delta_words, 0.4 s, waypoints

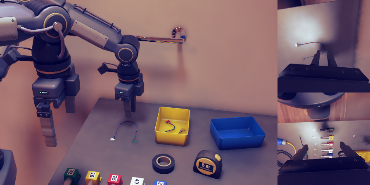R -165 397 558, 0 100 0, 14 0 99, 110. L -28 581 882, 2 100 5, 41 -5 91, 24. Camera 629, 0 50 87, 100 0 0

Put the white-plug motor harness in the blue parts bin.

R right 0 tipaway 0 L right 2 down 36 away 3 tipaway 0
